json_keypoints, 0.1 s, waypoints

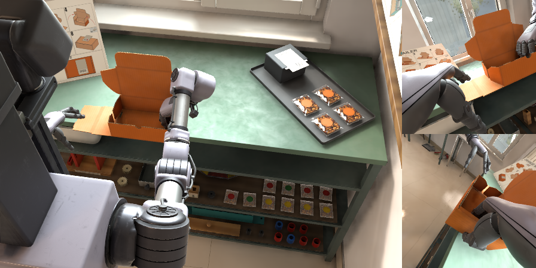R 616 -101 822, -1 -3 -100, 2 100 -3, 8, tips 15 34 123, 21 57 125, 5 57 124, -12 59 120, -31 63 109. L 536 217 843, 37 -38 -84, -91 4 -42, 96, tips 15 13 123, 25 -101 126, 5 -106 125, -16 -106 122, -40 -102 103. Base. Camera -281 -364 1866, 64 12 -76, 16 -99 -2
{"right": {"points": [617.2, -97.5, 942.1, 616.1, -115.3, 822.7, 616.7, -87.7, 821.7], "thumb": [14.6, 34.4, 122.6], "index": [21.3, 56.9, 124.8], "middle": [5.0, 57.4, 123.8], "ring": [-11.9, 59.0, 120.4], "little": [-31.4, 62.8, 108.6]}, "left": {"points": [491.4, 263.0, 944.8, 483.7, 219.5, 819.1, 588.8, 214.3, 867.9], "thumb": [15.1, 12.6, 122.8], "index": [25.5, -101.3, 125.7], "middle": [5.0, -106.3, 125.3], "ring": [-16.1, -106.3, 121.7], "little": [-39.7, -102.1, 103.1]}, "base": [0.0, 0.0, 0.000]}

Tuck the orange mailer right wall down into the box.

{"right": {"points": [616.5, -94.3, 938.6, 615.4, -122.5, 819.4, 616.3, -73.6, 817.8], "thumb": [15.0, 21.3, 123.4], "index": [22.4, 70.6, 124.9], "middle": [5.0, 69.6, 124.8], "ring": [-12.9, 69.9, 121.4], "little": [-33.6, 73.7, 109.7]}, "left": {"points": [439.1, 255.4, 902.8, 453.9, 233.6, 772.2, 550.3, 224.9, 836.1], "thumb": [15.2, 13.3, 122.7], "index": [26.0, -105.9, 123.9], "middle": [5.0, -106.8, 124.8], "ring": [-16.0, -107.2, 121.5], "little": [-39.4, -102.2, 103.3]}, "base": [0.3, -0.1, 0.000]}
